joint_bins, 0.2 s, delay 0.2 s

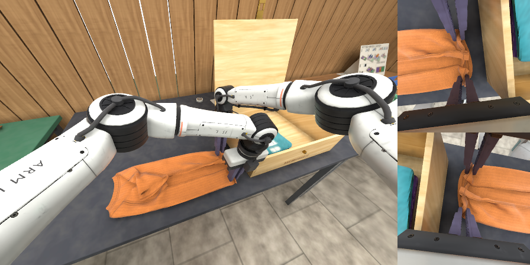R joints 98 7 -123 54 -56 78 19, 541 -94 817, -18 0 -98, -31 95 6, 11. L joints 92 -16 -104 67 -87 81 -79, 418 -132 818, 6 8 -100, 32 -95 -5, 11. Torso joints 310. Base. Head 0 42. Camera 153 0 1286, 74 0 -67, 0 -100 0

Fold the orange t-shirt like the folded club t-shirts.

128 127 129 128 128 128 129 16 129 130 128 132 128 128 130 16 128 128 128 128 128 128
